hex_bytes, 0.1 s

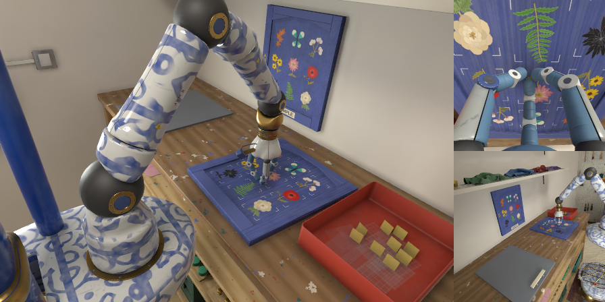R 126 547 724, -1 100 1, -5 -1 100, 8, tips 0 -13 147, 10 6 146, -10 6 147. Base. Camera 593, 2 53 85, 100 -3 0

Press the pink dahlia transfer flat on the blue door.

752893805800800800F1D800800800800800800800800800800800800
